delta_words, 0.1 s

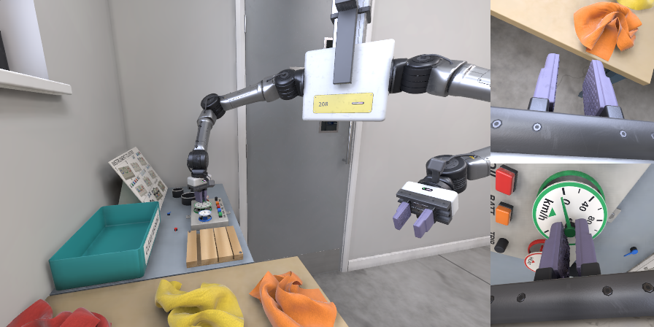R -198 363 916, 0 100 0, -67 0 -74, 11. L 349 237 437, -75 50 -43, -50 0 87, 29. Base. Camera 1292, 0 22 98, 100 1 0

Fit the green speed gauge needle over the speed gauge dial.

R down 6 tipaway 0 close 11 B500500500
